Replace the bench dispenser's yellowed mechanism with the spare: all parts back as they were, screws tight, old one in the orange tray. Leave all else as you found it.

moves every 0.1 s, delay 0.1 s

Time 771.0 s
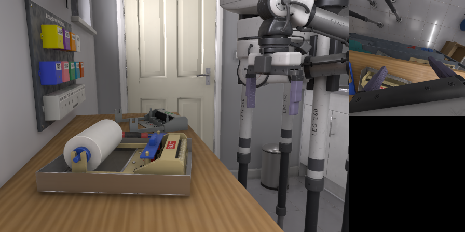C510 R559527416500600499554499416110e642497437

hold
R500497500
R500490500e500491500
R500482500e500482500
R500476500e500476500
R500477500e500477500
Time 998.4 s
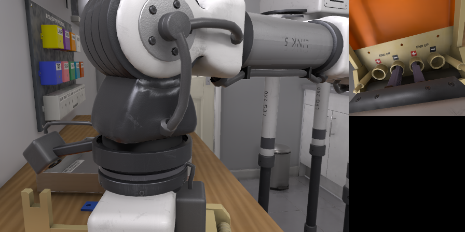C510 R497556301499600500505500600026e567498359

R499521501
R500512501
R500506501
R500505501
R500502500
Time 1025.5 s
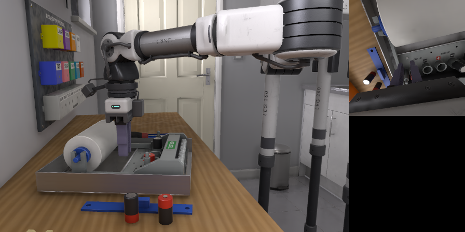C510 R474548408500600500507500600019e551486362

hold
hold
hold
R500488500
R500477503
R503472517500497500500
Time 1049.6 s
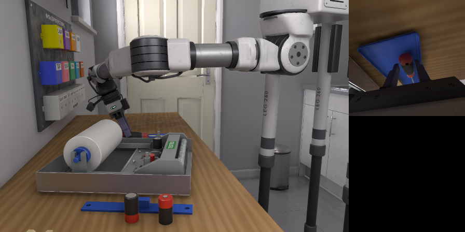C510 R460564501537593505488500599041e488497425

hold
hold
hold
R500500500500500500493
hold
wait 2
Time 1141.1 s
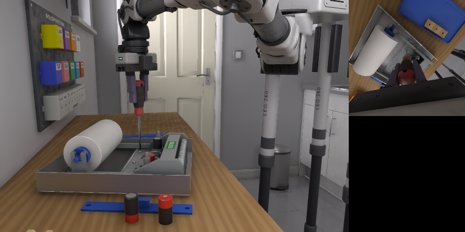C510 R477525449500600500548500588030e530465376

R500501501500440499500
R499501501500440499500e499499501
R500500501499440500500e498500501
R499500501499440500500e496507499
R499500500499444500500
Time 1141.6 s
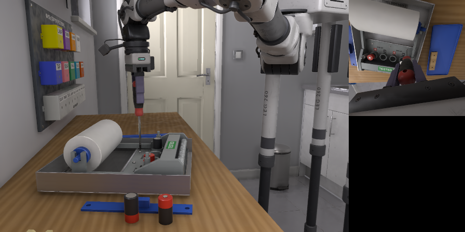C510 R477525450500600500447500585030e529465377

R499500500500463500500e501498500
R500500500
hold
R500500500500500500500
hold
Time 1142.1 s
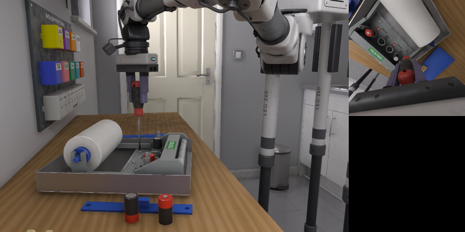C510 R476526450500600500416500555030e529465377

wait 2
R500501501
R500503501
R500505501500502500500
R500504500500511500500
R501502500500524500500
R501501499501541500500
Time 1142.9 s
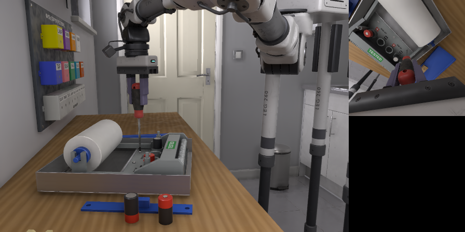C510 R476527450500600500422500563030e529466377

R501501499501554500500
R500501499501560500500
R500501499500561500500
R500501499500562500500e494523498
R500501499500562500500
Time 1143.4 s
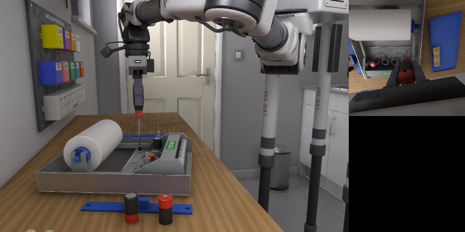C510 R477527450500600500507500600030e527476375

R500501499500562500500
R499501499500561500500
R499501499500561500500
R499501499500562500500e498504501
R500501499500562501500e501498500
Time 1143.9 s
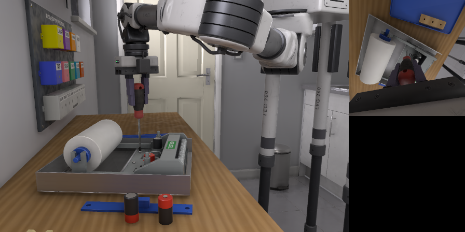C510 R477527450500600500591500541030e525483375

R500501500500561501500
R499501500500561501500e498505501
R499501500500562500500e500495501
R499501500500562500500
R500501500500562501500
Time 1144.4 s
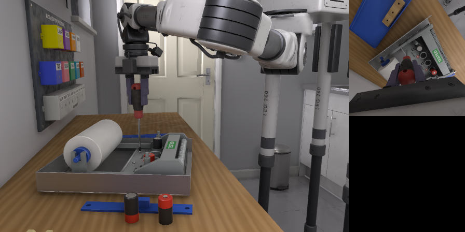C510 R476527450500600500579500438030e525483375

R500501500500561501500e500498501
R499501500500561500500e501493500
R500501500500561500500
R500501501500562500500
R500501500500562500500
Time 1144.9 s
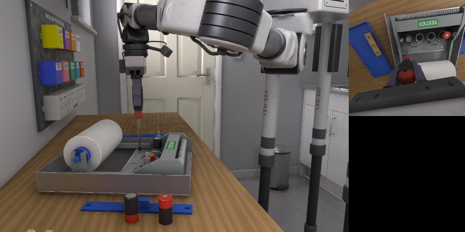C510 R476527450500600500483500401030e524484375

R500501500500558500500
R501501500500538500500
hold
hold
R500501500500500500500
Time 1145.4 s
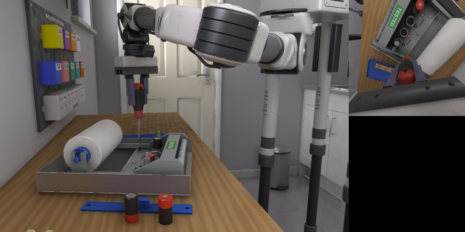C510 R476527450500600500426500433030e524488375

hold
hold
R500495500500485500500
R500490500500470500500
R500491499499455499500e506470500
R500496499500446499500e509463501
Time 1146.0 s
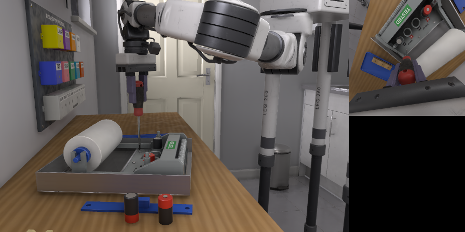C510 R476525450500600500454500411030e525482375

R499499499500441500500e510468500
R499500499500440500500
R500501499500440499500
R500500499500440499500e504490500
R501500499500440500500
